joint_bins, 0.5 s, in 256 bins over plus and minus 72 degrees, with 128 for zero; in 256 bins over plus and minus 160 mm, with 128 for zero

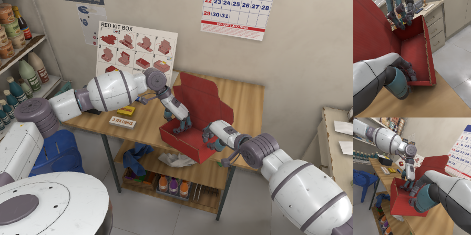R joints 133 75 -98 123 88 -32 13, 690 -213 952, 18 30 -93, 75 58 33, 6, tips 22 55 150, 29 77 153, -3 86 157. L joints 118 24 -82 76 106 -70 -47, 818 -43 845, -1 7 -100, 7 100 7, 5, tips 12 -47 149, 34 -63 146, 7 -81 152. Torso joints 300. Base. Camera 75 -253 1720, 67 18 -72, 28 -96 2

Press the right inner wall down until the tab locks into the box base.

128 128 128 128 128 128 128 0 129 129 126 128 130 129 128 127 127 128 128 128 128 128 128 128 0 128 128 128 128 128 128 128 128 128 128 128 128 128
